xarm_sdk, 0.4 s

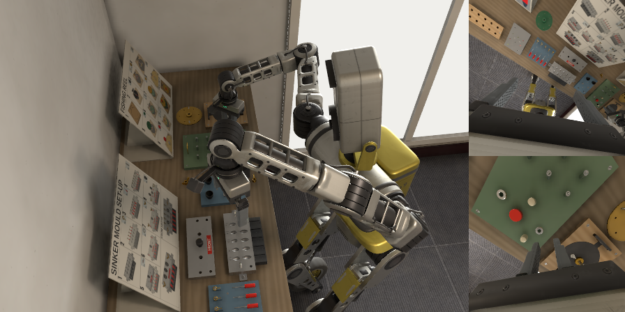R 164 -563 887, 0 -1 -100, 54 -84 0, 27. L 446 41 1303, 0 0 -100, 0 -100 0, 110. Base. Camera 689 600 2166, -28 -59 -76, -89 45 -3
right.set_servo_cartesian([163.6, -562.6, 887.1, 179.7, 0.2, 33.0])
right.set_gripper_position(211)
left.set_servo_cartesian([445.9, 40.5, 1303.1, 179.9, -0.1, 0.0])
left.set_gripper_position(850)
base.move(0.0, 0.0, 0.0)

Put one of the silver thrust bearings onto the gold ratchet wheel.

right.set_servo_cartesian([171.5, -540.9, 855.9, 179.9, 0.2, 24.0])
left.set_servo_cartesian([446.0, 40.2, 1303.0, 179.9, -0.1, 0.0])
